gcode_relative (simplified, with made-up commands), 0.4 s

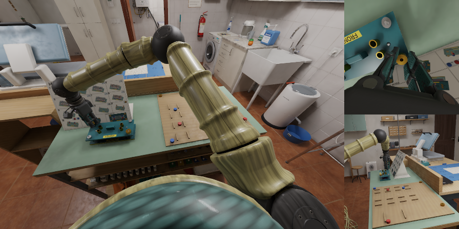R 691 268 89, 0 0 -100, 75 66 0, 24. Base. Head -19 46. Camera 126 -28 597, 66 -23 -71, -33 -94 0

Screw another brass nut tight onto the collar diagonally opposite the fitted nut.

G91 G1 X-0.1 Y0.0 Z-0.3 A-0.4 B0.1 C-47.5 S20.0
